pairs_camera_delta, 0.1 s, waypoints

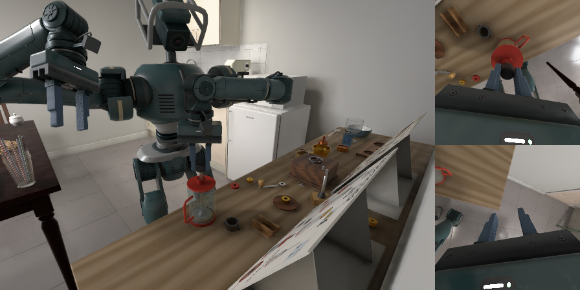R -290 -45 419, 10 99 -9, -28 -6 -96, 42. L -46 56 584, -1 93 37, -100 -1 -2, 27. Base. Camera 446, 0 -93 -37

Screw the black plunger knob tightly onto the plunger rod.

R: position x=+0 y=+0 z=+0 | L: position x=+0 y=+4 z=+1 rotation rx=+0.0 ry=+2.4 rz=+0.9 grip=-27 | base forward=-1 left=+0 turn_left=+0.0
